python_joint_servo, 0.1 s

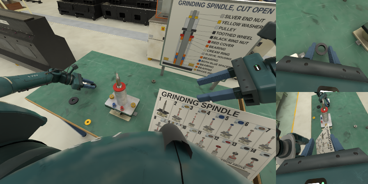R joints 90 69 -75 132 -61 56 -25, 339 -102 346, 6 74 -67, 100 -9 0, 54. L joints 51 70 -81 65 -30 45 -95, 503 446 49, 48 -56 -67, -76 -65 0, 41. Torso joints 494. Base. Head 15 50. Camera 104 20 567, 62 17 -77, 26 -97 0
right.servo_j([1.564, 1.204, -1.301, 2.305, -1.069, 0.985, -0.435])
right.gripper.move(0.054)
left.servo_j([0.886, 1.223, -1.412, 1.128, -0.531, 0.794, -1.651])
left.gripper.move(0.041)
torso.move(0.494)
base.move(0.000, 0.000, 0.000)
head.move(0.263, 0.874)

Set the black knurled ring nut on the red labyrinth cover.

left.servo_j([0.974, 1.320, -1.416, 1.287, -0.629, 0.812, -1.518])
left.gripper.move(0.034)
